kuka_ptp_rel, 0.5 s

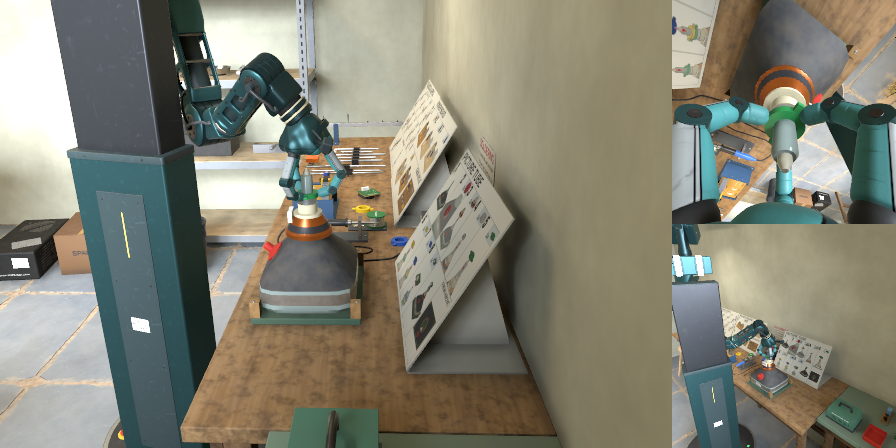R joints 121 15 109 29 -95 141, -85 -375 969, 0 0 -100, -31 95 0, 37, tips 0 -26 136, 23 13 136, -24 14 136. Torso joints 767. Base. Camera -1086 -824 1332, 87 34 -36, 35 -93 -3

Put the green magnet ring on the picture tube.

PTP_REL {A1 0.05, A2 -0.08, A3 -0.18, A4 0.02, A5 0.22, A6 -0.17}
GRIP(41.1)
SET_thumb({thumb_x 0.0, thumb_y -5.0, thumb_z 1.3})
SET_index({index_x 8.9, index_y 1.4, index_z 3.1})
SET_middle({middle_x -9.5, middle_y 1.3, middle_z 3.0})
